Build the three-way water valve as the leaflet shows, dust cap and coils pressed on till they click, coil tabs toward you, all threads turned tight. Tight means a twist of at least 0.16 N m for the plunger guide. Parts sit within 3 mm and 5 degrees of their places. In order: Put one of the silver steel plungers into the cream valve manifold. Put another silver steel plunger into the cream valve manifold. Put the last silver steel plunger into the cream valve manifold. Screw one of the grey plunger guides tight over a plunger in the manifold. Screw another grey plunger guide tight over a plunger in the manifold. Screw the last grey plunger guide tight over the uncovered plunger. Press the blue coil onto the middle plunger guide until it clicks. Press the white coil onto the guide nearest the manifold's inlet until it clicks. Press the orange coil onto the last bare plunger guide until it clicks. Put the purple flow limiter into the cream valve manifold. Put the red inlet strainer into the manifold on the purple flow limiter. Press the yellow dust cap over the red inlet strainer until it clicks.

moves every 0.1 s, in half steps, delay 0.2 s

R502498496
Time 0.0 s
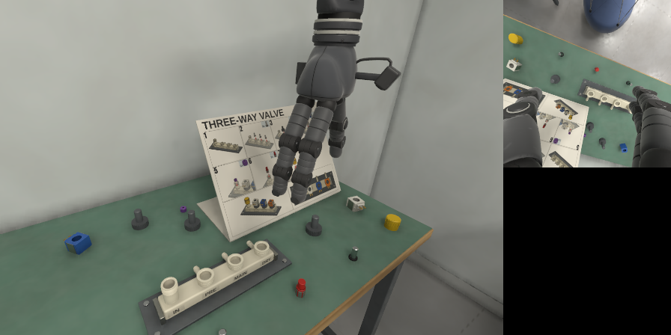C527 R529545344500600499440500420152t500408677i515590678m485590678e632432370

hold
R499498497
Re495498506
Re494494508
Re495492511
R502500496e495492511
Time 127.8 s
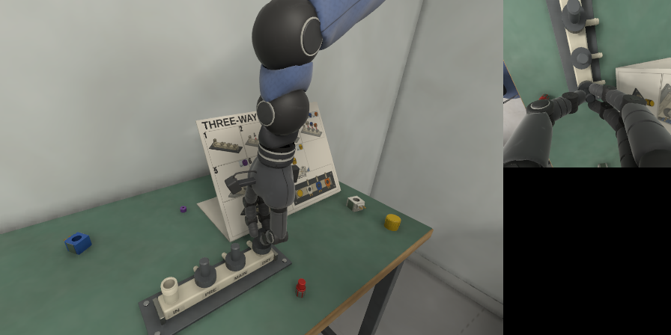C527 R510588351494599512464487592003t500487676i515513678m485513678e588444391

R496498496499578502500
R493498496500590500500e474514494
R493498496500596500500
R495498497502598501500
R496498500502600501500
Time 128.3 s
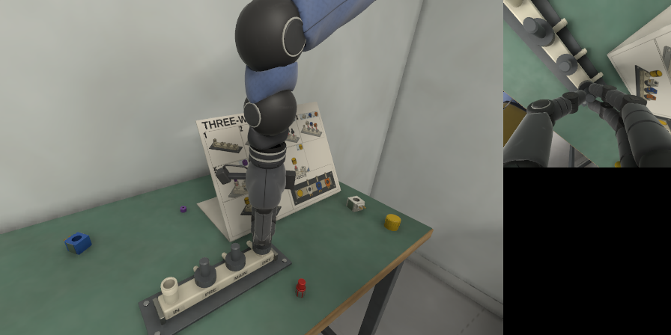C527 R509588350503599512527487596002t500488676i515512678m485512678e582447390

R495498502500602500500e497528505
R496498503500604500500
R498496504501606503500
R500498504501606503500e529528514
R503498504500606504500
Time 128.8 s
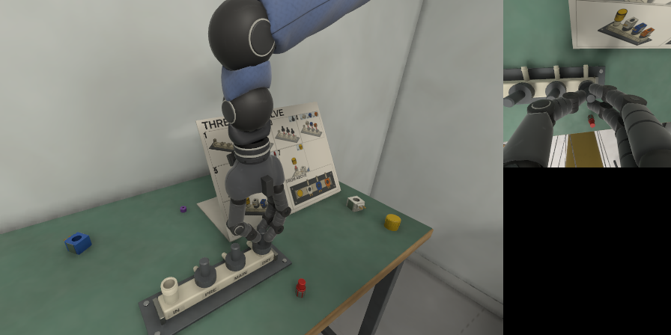C527 R508588351512599504594488533001t500488676i515513678m485511677e584455392

R503496504503604504500
R504498502503602504500
R504498500503598504500e543528517
R506498501503596504500
R507498499504594502500
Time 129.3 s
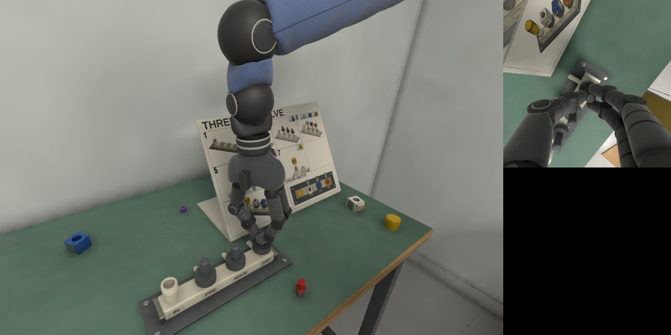C527 R508588353507600495579491439001t500488676i515512677m485510677e594463396

R507498499504594502500e533520510
R506498496504594502500
R506498496504592500500
R506498496504592500500
R507498495504592500500e511518501
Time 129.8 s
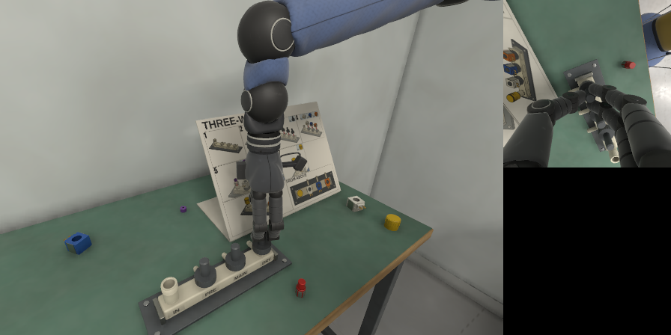C527 R509588353500600495501495400001t500487676i515512677m485510677e602468399

R505496494505592498500e505510503
R506496492504592497500e498514499
R504498491504592497500e496514500
R504496491504592497500e496516500
R503498490502592496500
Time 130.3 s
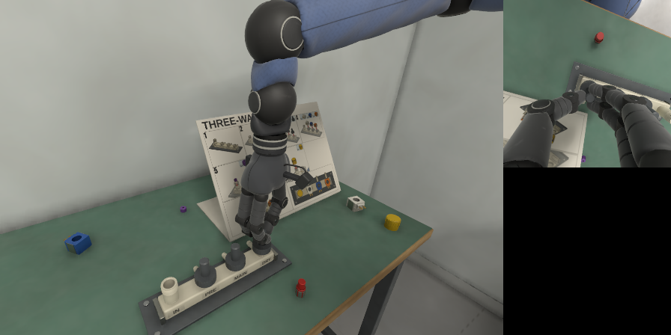C527 R510588353499600499423498436001t500487676i515512677m485510677e603472399

R503498490501592498500
R503498490500592500500
R502498492500592500500e501510503
R500498491501590498500
R498498490503588499500e491484500
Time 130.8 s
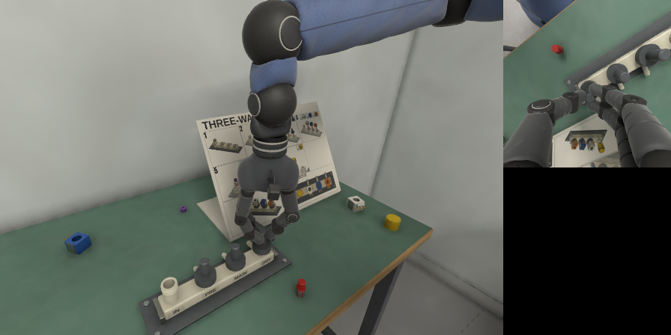C527 R510588352500600500402500519001t500488676i515512677m485511677e602476399

R497496492502582501500e494472499
R499496493500550500500
R500496496500516500500
hold
hold
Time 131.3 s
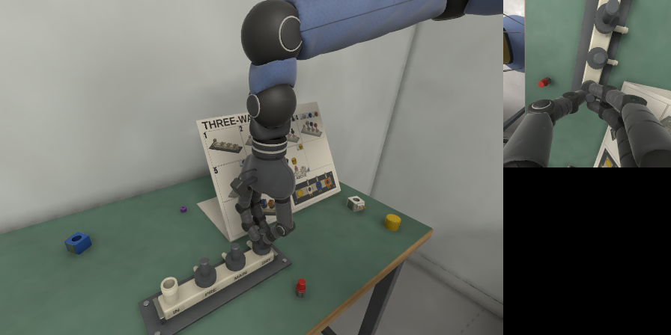C527 R510588351500600500434500575001t500488676i515512677m485510677e600473399

Rt500509496i500493497m500495498e502490501
Rt500503499i500497499m500498499
R500496496500498500500t500499500i500501500m500501500e500488500
R499496497500492500500t500498500i500502500m500502500e499494497
R498498499500470500500t500497500i500503500m500503500e500496500
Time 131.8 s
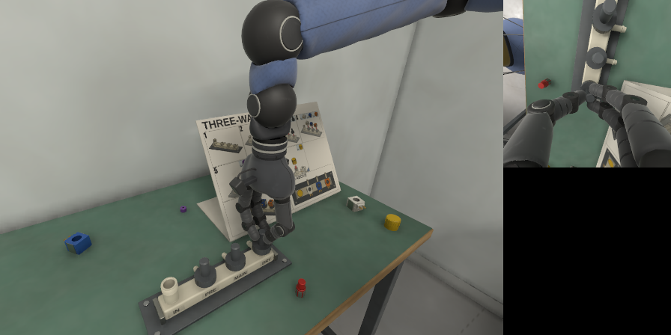C527 R510588351500600500433500574002t500487677i515513677m485511677e600470398

R498496499500444500500t500496500i500504500m500504500
R497496501500422500500t500494500i500506500m500508501
R500500500501410498500t500495500i500504500m500508501e500488500
R500496500500408500500t500497500i500501501
R499496497500406500500m500501501
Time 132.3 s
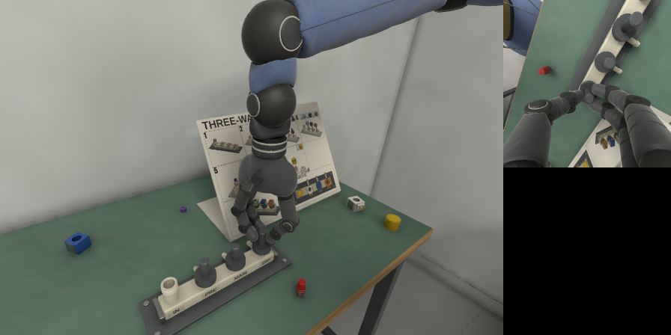C527 R510588352500600500406500535015t500481677i515519677m485517677e599468398

R500496500501404498500i500499500m500499500e496486498
R500496500501406498500
R498496499498406499500e497484496
R498498499498406499500
R498496499500406500500e496484498
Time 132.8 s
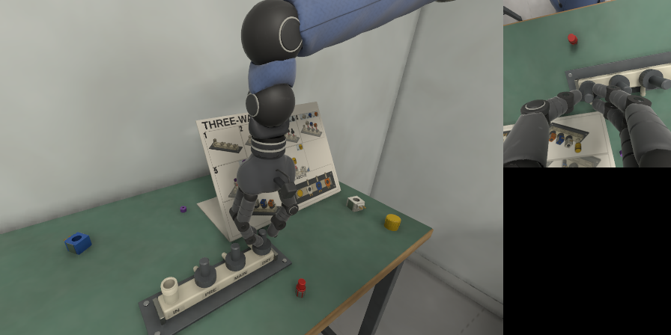C527 R510588352500600500419500441018t500479677i515519678m485520678e598463397

R498496499500404500500
R498498499500404500500e495486497
R499500497500406500500
R497496496500406500500e494480495
R497496496500406500500
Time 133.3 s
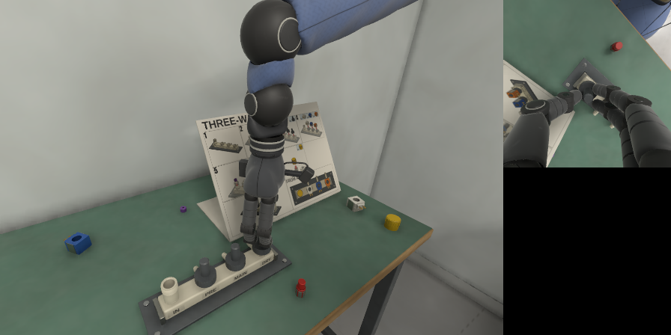C527 R509588353500600500488500401018t500479677i515519678m485520678e596459397

R497496496500406500500
R497496496500406500500e493484496
R500498496500404500500
R500498496500406500500e492480494
R498498495500406500500
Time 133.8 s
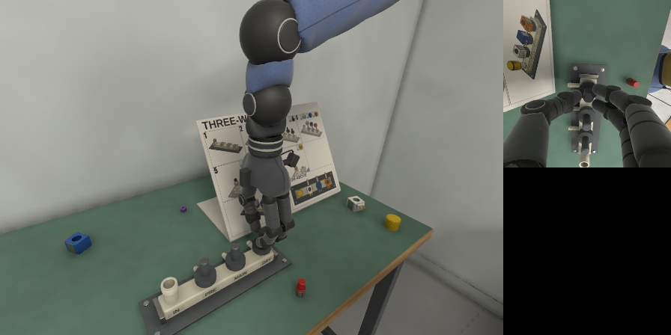C527 R509588352500600500571500429018t500479677i515519678m485520678e594453395

R498496495500406500500
R501496494500406500500e494482495
R501496494500404500500
R500496496500406500500
R502498496500404500500e492482494
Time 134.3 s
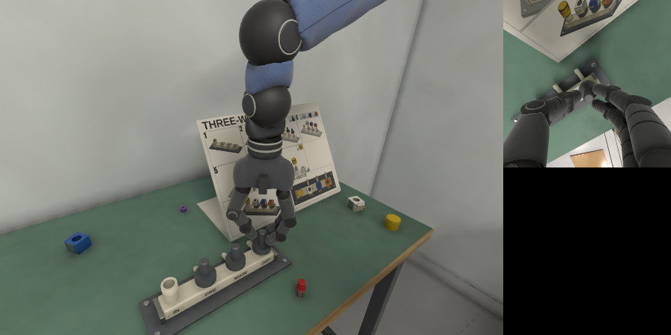C527 R508588352500600500599500511018t500479677i515519678m485520678e591447393

R502496496500406500500
R503496495500406500500
R503498495500406500500e491482491
R502498496501406498500
R501496498500406500500e499494497
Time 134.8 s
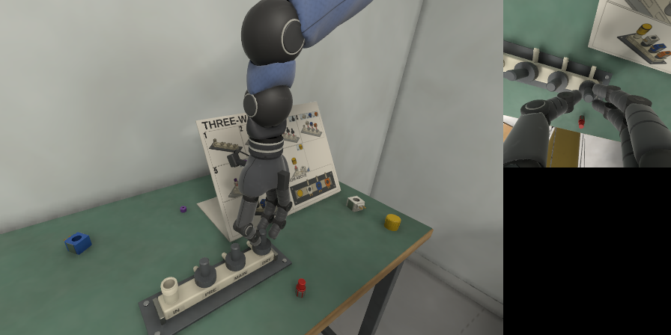C527 R509588351500600500553500585018t500479677i515519678m485520678e588441391

R504498497498416499500e518530513
R504498497498426499500e516532512
R503498499500448500500
R499496497502468501500
hold
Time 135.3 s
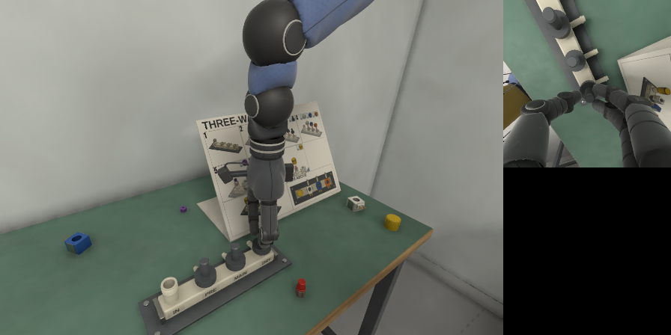C527 R509588351500600500477500597018t500479677i515519678m485520678e590442391

hold
R501496498500500500500
hold
hold
Rt500505500i500496500m500495500
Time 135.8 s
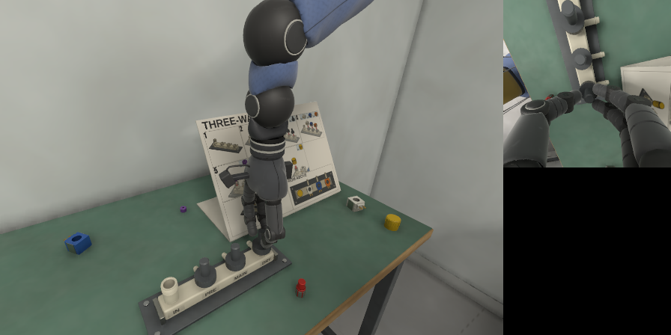C527 R510588351500600500468500595018t500479677i515519678m485520678e590442391

R499498497
R499498497500502500500t500505500i500496500m500495500
R500498496t500505500i500495500m500495500
Rt500501500m500495500
R502496496t500501500i500499500m500499500
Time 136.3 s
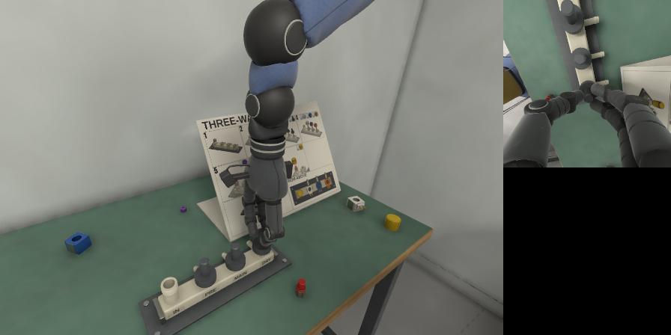C527 R509588351500600500469500595008t500484677i515515678m485514678e590442391

Rt500506497i500497498m500497498
R500498496t500511495i500493497m500493497
R500498496500502500500t500512494i500491496m500492496
R499496497500504500500m500492497
R501496498500510500500t500511496
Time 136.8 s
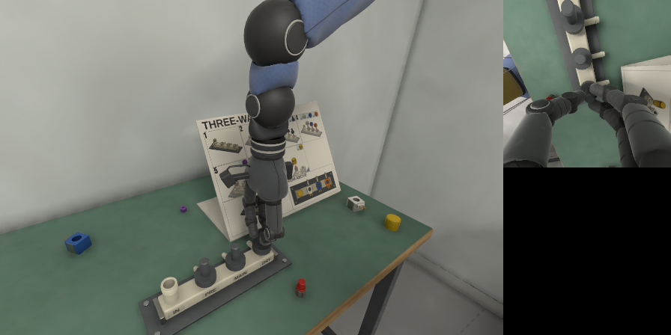C527 R510588351500600500469500595004t500487676i515513678m485513678e590442391

R499496497500520500500i500492497m500492497
R497496496501548498500m500491497
R497496496500578500500t500511495
R496496498502590501500t500512494i500491496m500490496
R496496498502594501500e505522507
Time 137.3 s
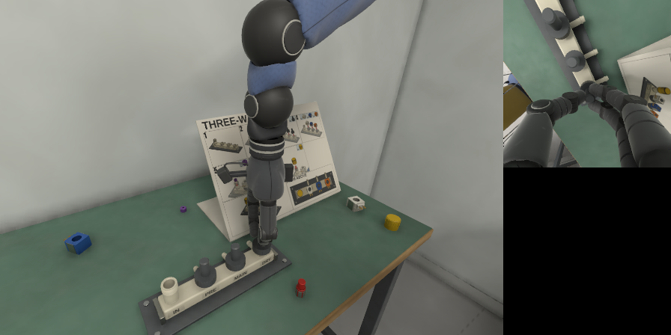C527 R509588351500600500506500600003t500487676i515513677m485513678e591445393

R496496498500594500500m500491496
R498496499500594500500
R498496499502594501500e510522507
R497496501502596501500
R497496501500594500500
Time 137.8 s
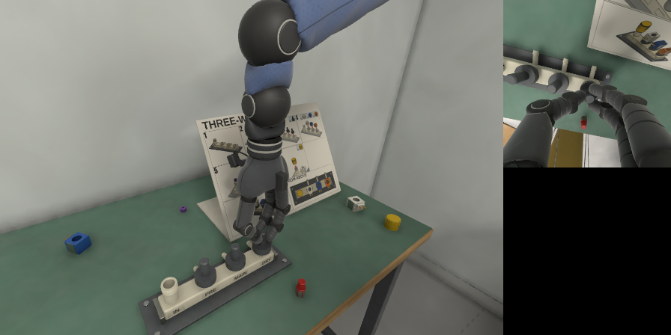C527 R508588351500600500582500558003t500487676i515512677m485512677e592451394

R499496502500596500500e510524507
R499496502502594501500
R502496501502594501500e511520505
R502496501502596501500
R502496501500596500500
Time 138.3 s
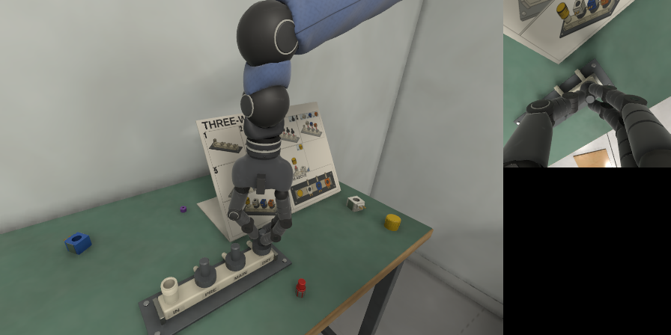C527 R508588352500600500596500472003t500487676i515512677m485512677e595457396

R503496499500594500500e511518505
R504496500500594500500
R504496500502592501500
R505496498502594501500e510516503
R505496498500594500500
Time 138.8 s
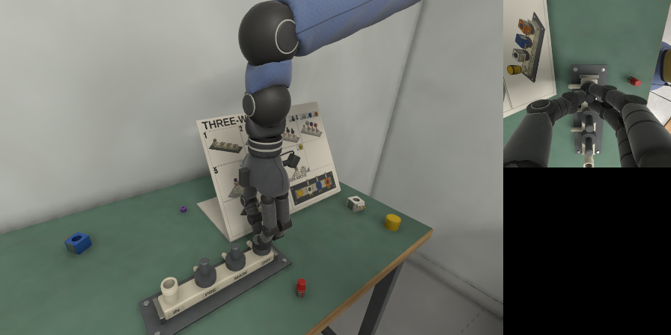C527 R509589353500600500528500404002t500487676i515512677m485512677e598463397

R504496497500594500500
R504496496501594498500
R504496496501594498500e504516502
R504496496502594501500
R504494493502596501500
